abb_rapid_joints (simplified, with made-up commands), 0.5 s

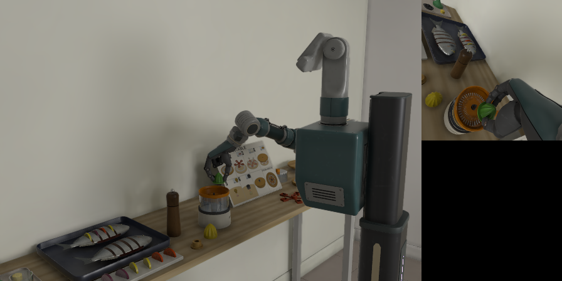R joints 66 48 -57 126 58 -86 46, 486 -77 171, -1 0 -100, 92 38 -1, 27, tips 15 25 124, 24 66 125, 6 66 125, -10 42 56, -22 42 51. Torso joints 586. Base. Camera -310 1103 608, 56 -80 -21, -82 -57 -2
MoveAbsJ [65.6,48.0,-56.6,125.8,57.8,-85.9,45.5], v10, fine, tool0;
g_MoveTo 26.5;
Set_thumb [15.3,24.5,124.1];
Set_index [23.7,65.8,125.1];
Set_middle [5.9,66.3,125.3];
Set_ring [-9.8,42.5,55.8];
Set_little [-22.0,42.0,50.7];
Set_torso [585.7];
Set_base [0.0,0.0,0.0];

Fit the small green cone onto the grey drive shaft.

MoveAbsJ [63.4,45.1,-59.8,124.3,53.2,-82.9,45.2], v80, fine, tool0;
g_MoveTo 12.0;
Set_thumb [15.3,38.5,121.1];
Set_index [22.7,58.8,123.2];
Set_middle [5.8,59.5,123.1];
Set_ring [-9.9,42.8,55.5];
Set_little [-21.6,42.0,50.7];
